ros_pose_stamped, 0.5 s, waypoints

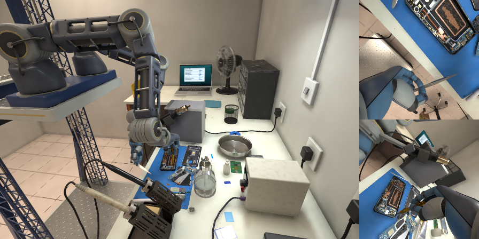R 646 -102 96, 7 12 -99, 26 96 13, 0, tips 20 37 102, 21 48 106, 5 40 103, -9 32 50. L 484 -117 24, 15 -94 -32, 10 -30 95, 0, tips 15 -31 90, 17 -43 92, 6 -37 58, -8 -34 51. Camera 813 -630 516, -21 87 -45, 98 20 -6
right_pose: {position: {x: 0.6458, y: -0.1018, z: 0.0959}, orientation: {x: 0.135, y: 0.989, z: 0.062, w: 0.027}}
right_gripper: {position: 0.0000}
right_thumb: {thumb_x: 0.0195, thumb_y: 0.0366, thumb_z: 0.1020}
right_index: {index_x: 0.0212, index_y: 0.0484, index_z: 0.1058}
right_middle: {middle_x: 0.0046, middle_y: 0.0400, middle_z: 0.1028}
right_ring: {ring_x: -0.0085, ring_y: 0.0321, ring_z: 0.0496}
left_pose: {position: {x: 0.4844, y: -0.1170, z: 0.0236}, orientation: {x: 0.806, y: 0.085, z: 0.031, w: 0.584}}
left_gripper: {position: 0.0000}
left_thumb: {thumb_x: 0.0150, thumb_y: -0.0310, thumb_z: 0.0903}
left_index: {index_x: 0.0166, index_y: -0.0425, index_z: 0.0918}
left_middle: {middle_x: 0.0056, middle_y: -0.0367, middle_z: 0.0577}
left_ring: {ring_x: -0.0085, ring_y: -0.0342, ring_z: 0.0509}

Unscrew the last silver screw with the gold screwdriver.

right_pose: {position: {x: 0.6467, y: -0.1014, z: 0.1023}, orientation: {x: 0.130, y: 0.989, z: 0.063, w: 0.031}}
right_thumb: {thumb_x: 0.0140, thumb_y: 0.0440, thumb_z: 0.0988}
right_index: {index_x: 0.0186, index_y: 0.0389, index_z: 0.1023}
right_middle: {middle_x: 0.0047, middle_y: 0.0387, middle_z: 0.1017}
right_ring: {ring_x: -0.0085, ring_y: 0.0320, ring_z: 0.0496}
left_pose: {position: {x: 0.4844, y: -0.1167, z: 0.0234}, orientation: {x: 0.806, y: 0.085, z: 0.031, w: 0.585}}
left_thumb: {thumb_x: 0.0153, thumb_y: -0.0330, thumb_z: 0.0894}
left_index: {index_x: 0.0162, index_y: -0.0405, index_z: 0.0908}
left_middle: {middle_x: 0.0056, middle_y: -0.0366, middle_z: 0.0583}
left_ring: {ring_x: -0.0085, ring_y: -0.0342, ring_z: 0.0508}
